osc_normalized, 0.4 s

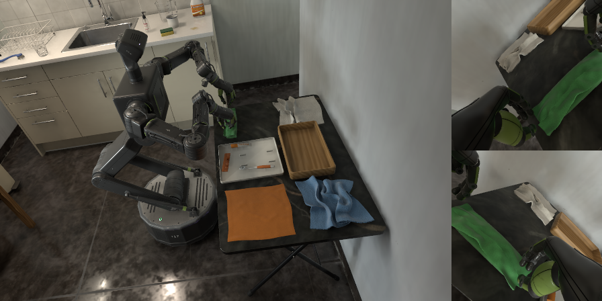R 410 -60 55, -3 -1 -100, 98 20 -3, 13, tips 15 33 124, 24 61 126, 6 61 125, -10 40 66, -21 39 60. L 412 159 55, -3 0 -100, -99 15 3, 13, tips 15 -33 124, 23 -61 125, 6 -61 125, -10 -40 66, -22 -39 59. Base. Camera 547 -1335 1029, -10 74 -66, 99 0 -15

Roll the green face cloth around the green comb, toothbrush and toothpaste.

[0.021, -0.074, -0.058, 0.007, -0.042, 0.001, 0.74, 0.000, 0.000, 0.000, 0.000, 0.000, 0.000, 0.000, 0.000, 0.000, 0.000, 0.000, 0.000, 0.000, 0.000, 0.000, 0.020, -0.112, -0.057, -0.002, -0.042, 0.013, 0.72, 0.000, 0.000, 0.000, 0.000, 0.000, 0.000, 0.000, 0.000, 0.000, 0.000, 0.000, 0.000, 0.000, 0.000, 0.000, 0.000, 0.000, 0.000]
